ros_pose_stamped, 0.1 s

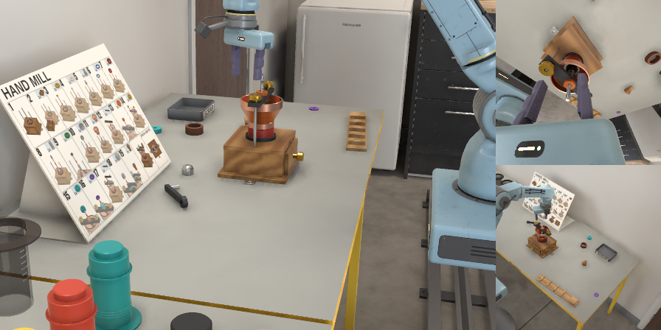R 608 24 986, 3 6 -100, 89 -46 0, 50. Base. Camera 230 1432 1312, 23 -91 -35, -97 -25 2
pose: {position: {x: 0.6083, y: 0.0238, z: 0.9862}, orientation: {x: -0.853, y: -0.521, z: -0.029, w: 0.017}}
gripper: {position: 0.0505}
base: {forward: 0.0000, left: 0.0000, turn_left: 0.000}

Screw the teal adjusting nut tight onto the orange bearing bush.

pose: {position: {x: 0.6488, y: -0.0120, z: 0.9720}, orientation: {x: -0.887, y: -0.455, z: -0.071, w: 0.033}}
base: {forward: 0.0000, left: -0.0002, turn_left: 0.000}
